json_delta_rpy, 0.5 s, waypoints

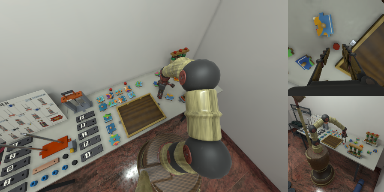R 547 -66 63, -1 0 -100, -85 53 1, 46. Base. Head -9 56. Camera 46 179 827, 55 -9 -83, -16 -99 0

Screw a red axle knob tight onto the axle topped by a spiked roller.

{"arm": {"position": {"x": -1.0, "y": 0.0, "z": -35.2}, "rotation": {"roll": -0.1, "pitch": -0.3, "yaw": 0.0}, "grip": 0.17}}
